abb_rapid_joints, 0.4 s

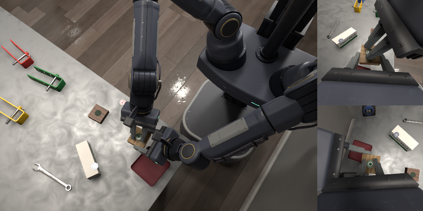R joints 36 34 45 101 122 -40 19, 560 -228 143, 43 14 -89, 30 -95 0, 23. L joints -28 64 -5 69 52 40 81, 556 -214 124, 6 -79 -62, -100 -7 0, 60. Torso joints 496. Camera 714 -42 942, -33 -22 -92, -55 84 0
T_ROB_R: MoveAbsJ [35.6,34.3,45.2,100.5,121.7,-39.8,18.9], vmax, fine, tool0;
T_ROB_R: g_MoveTo 23.3;
T_ROB_L: MoveAbsJ [-28.2,64.3,-4.8,68.9,52.2,40.1,81.1], vmax, fine, tool0;
T_ROB_L: g_MoveTo 59.7;
Set_torso [495.8];

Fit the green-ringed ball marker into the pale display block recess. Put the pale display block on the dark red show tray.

T_ROB_R: MoveAbsJ [35.4,34.7,44.7,100.8,121.0,-39.2,19.5], vmax, fine, tool0;
T_ROB_R: g_MoveTo 19.4;
T_ROB_L: g_MoveTo 49.7;
